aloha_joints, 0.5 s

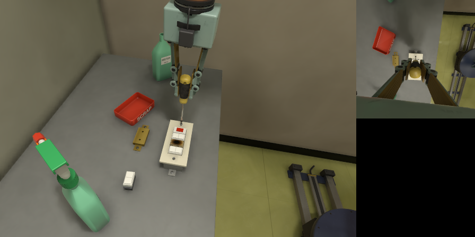R joints 12 54 78 0 48 -97, 946 -188 220, 1 0 -100, -100 9 -1, 31. Torso joints 205. Base. Camera 903 312 631, 8 -67 -74, -98 -17 5
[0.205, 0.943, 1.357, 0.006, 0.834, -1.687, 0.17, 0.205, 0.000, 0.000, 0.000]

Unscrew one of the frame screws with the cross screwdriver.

[0.202, 0.930, 1.368, -0.001, 0.834, -0.945, 0.00, 0.205, 0.000, 0.000, 0.000]
